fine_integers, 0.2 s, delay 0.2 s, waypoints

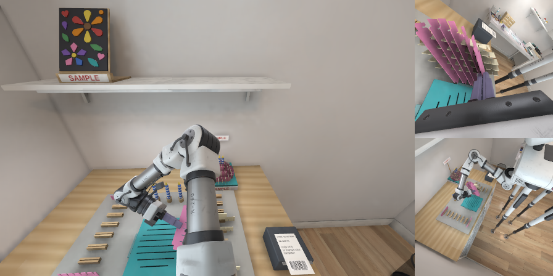R 552 91 128, -30 -85 -42, -67 -13 73, 1. Base. Camera 261 -4 652, 87 -3 -49, -4 -100 0
55160,9101,12762,17810,-9383,1855,66,0,0,0

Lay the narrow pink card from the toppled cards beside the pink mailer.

54768,9315,12962,18406,-8996,2388,0,4,3,1
